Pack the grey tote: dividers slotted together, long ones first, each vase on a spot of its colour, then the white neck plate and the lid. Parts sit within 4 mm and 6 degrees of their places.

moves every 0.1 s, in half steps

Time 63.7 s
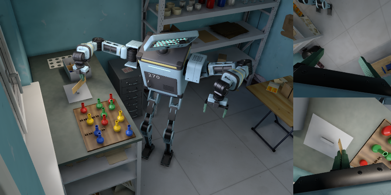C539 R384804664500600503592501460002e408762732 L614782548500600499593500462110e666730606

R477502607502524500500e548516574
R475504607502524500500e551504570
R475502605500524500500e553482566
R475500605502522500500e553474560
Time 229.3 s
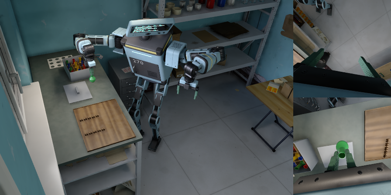C539 R400797676500600500547500412022e368759741 L576782593500600499590500457110e631730647

R457500602
R459500602
R459500602
R459500602
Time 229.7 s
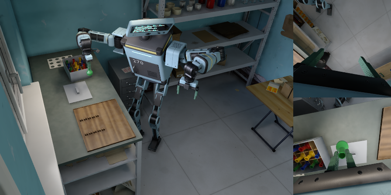C539 R391797698500600500547500412022e372759768 L576782593500600499590500457110e631730647

R459500604
R459500602e557502613
R459502600e563508601
R462502592e562512587
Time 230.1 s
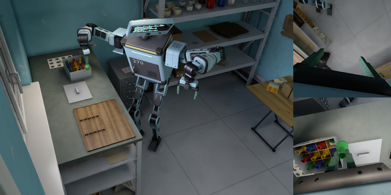C539 R382797721500600501547501412022e384759793 L576782593500600499590500457110e631730647

R466502582e559508573
R477506559e546494550
R486504537e531484531
R493502516e515486513
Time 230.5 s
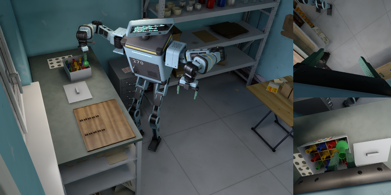C539 R378798732500600501547501412022e395758805 L576782593500600499590500457110e631730647

hold
hold
hold
R500512500
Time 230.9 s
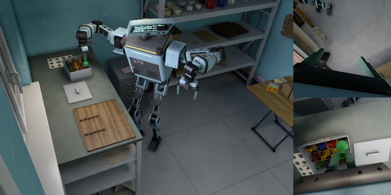C539 R377798732500600501547501412022e395758805 L576782593500600499590500457110e631730647

R500530498
R500556498
R500574500
R500582500e504502506
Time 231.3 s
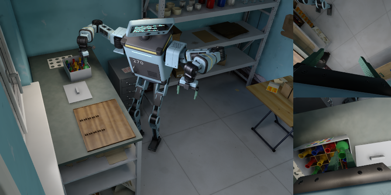C539 R377810732500600501547501412022e396757806 L576782593500600499590500457110e631730647

R500578500e500506502
R498560500
R498540500
R500526498
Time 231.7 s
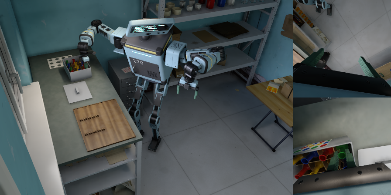C539 R377824732500600501547501412022e396757805 L576782593500600499590500457110e631730647

R500518500
R500510500
R500504500
hold
hold
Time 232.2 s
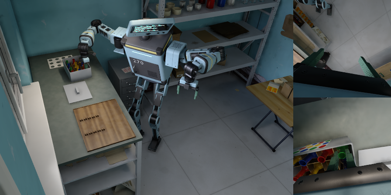C539 R377825732500600501547501412022e395757805 L576782593500600499590500457110e631730647

R500504500500500502510
R500504500500500502509
hold
hold
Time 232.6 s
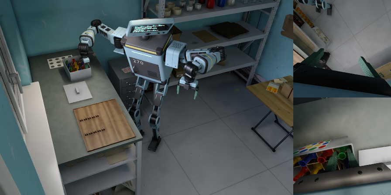C539 R377826732499600501547501412031e395757805 L576782593500600499590500457110e631730647

R500492500
R500478500
R498460502
R494440506e508504508
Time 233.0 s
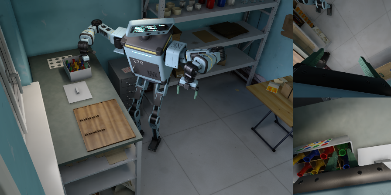C539 R377821732499600501547501412031e396757806 L576782593500600499590500457110e631730647

R477442519500502498504e515506515
R450466540e521502519
R429488557500502500504e525498521
R417498568e523498519
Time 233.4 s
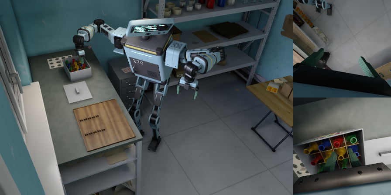C539 R367813740499600501546501411039e400757809 L576782593500600499590500457110e631730647

R413500570500502500505e515500511
R411500570e506500506
R411502570500502500504e498500498
R411502570e492500494
